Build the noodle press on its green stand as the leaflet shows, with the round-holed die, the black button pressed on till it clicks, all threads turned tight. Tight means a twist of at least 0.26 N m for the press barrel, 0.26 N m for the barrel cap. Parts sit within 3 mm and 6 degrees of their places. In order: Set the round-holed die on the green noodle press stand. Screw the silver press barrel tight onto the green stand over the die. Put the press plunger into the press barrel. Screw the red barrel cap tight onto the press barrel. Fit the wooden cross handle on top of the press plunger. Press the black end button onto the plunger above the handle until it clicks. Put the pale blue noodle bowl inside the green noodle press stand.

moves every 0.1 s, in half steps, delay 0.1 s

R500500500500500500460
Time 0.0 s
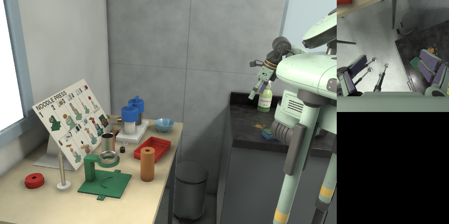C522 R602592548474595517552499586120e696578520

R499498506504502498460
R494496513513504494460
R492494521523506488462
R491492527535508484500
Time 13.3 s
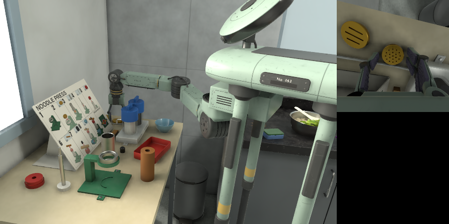C522 R432652602500600500600500502067e518594573

hold
hold
hold
hold
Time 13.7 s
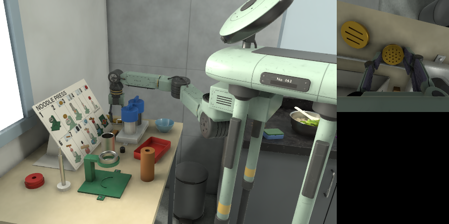C522 R432652602500600500600500502055e518594573

R500496500
R500480500500498500500
R501458498500496500500
R500426493500486500500
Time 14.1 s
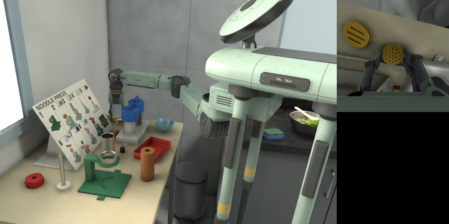C522 R432650602500600500600500503055e518593573

R498404485500474500500
R495386469501462498500
R495386455501456498500
R496392437500450500500
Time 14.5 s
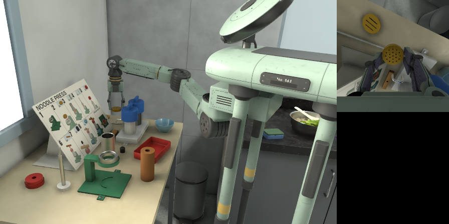C522 R432630598500600500597500524055e517584571

R496402422498444499500
R497420409498440499500e500468488
R498432396498436499500e499476490
R500448388500434500500
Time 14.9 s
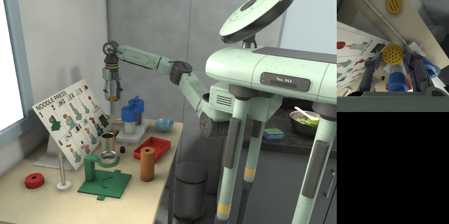C522 R431611581500600500580500561055e517574568

R502460382500430500500
R506474378498430499500
R507486376498428499500
R509494372498426499500
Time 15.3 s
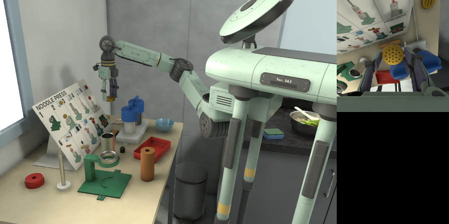C522 R432603556500600501540499591055e517571566

R513500375498426499500
R516508377498426499500
R518512373498426499500
R520514379498430499500
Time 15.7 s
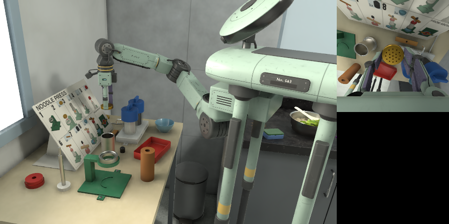C522 R435604530500600501487499599055e513571565

R521516377498428499500e470490480
R522518378498430499500e466486475
R524518379498436499500
R526522376498438499500
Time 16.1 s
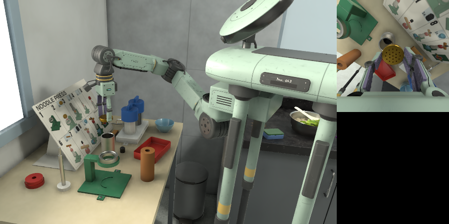C522 R439607504500600501440499580055e507570561

R528522381498442499500
R530522378498446499500
R529522382500452500500
R526522394500460500500
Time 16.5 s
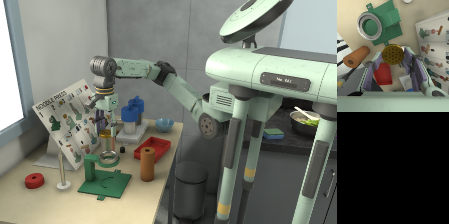C522 R445612479500600501413500550055e495572553

R525520405497468501500
R518516436497480501500
R513512459498488499500
R504506481498494499500
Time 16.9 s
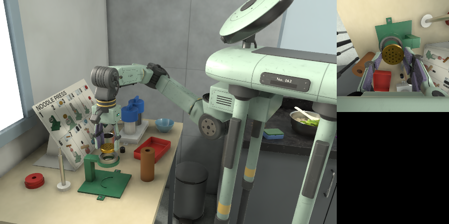C522 R450616462500600500405500530055e485573544

hold
hold
hold
R500500500
R500504500
